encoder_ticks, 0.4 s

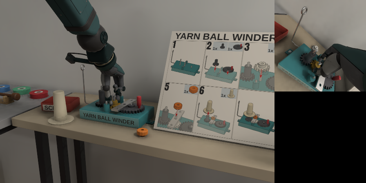R joints 13 33 103 5 0, 655 -126 799, 3 0 -100, 97 -24 3, 17, tips 15 25 124, 16 69 125, 6 44 74. Torso joints 479. Base. Camera -150 -388 1062, 94 22 -27, 22 -97 -2
2200,2419,3224,2108,2052,17,15,25,124,16,69,125,6,44,74,479,0,0,2048

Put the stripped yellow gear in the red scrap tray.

2201,2419,3224,2108,2052,10,15,30,124,16,65,125,6,43,74,479,0,0,2048
